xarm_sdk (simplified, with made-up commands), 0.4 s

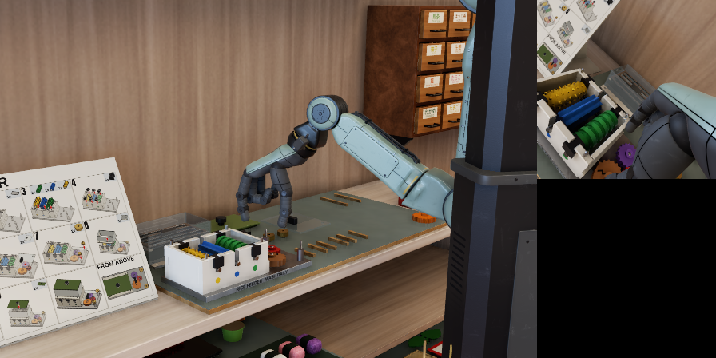R 321 361 135, -8 6 -99, 62 78 0, 46, tips 20 11 149, 20 99 150, 8 53 90, -14 48 80. Base. Camera -1117 628 579, 95 -18 -24, -19 -98 1
arm.set_servo_cartesian([321.3, 361.5, 135.1, 179.9, -5.9, 141.6])
arm.set_gripper_position(337)
arm.move_thumb(20.0, 11.2, 149.0)
arm.move_index(19.7, 99.2, 150.1)
arm.move_middle(8.0, 52.5, 89.5)
arm.move_ring(-13.6, 48.5, 79.7)
base.move(0.0, 0.0, 0.0)

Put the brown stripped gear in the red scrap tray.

arm.set_servo_cartesian([330.1, 340.9, 87.4, 180.0, -6.8, 145.5])
arm.set_gripper_position(291)
arm.move_thumb(19.0, 12.4, 149.0)
arm.move_index(19.7, 97.3, 150.1)
arm.move_middle(7.0, 52.5, 89.5)
arm.move_ring(-12.6, 48.5, 79.7)
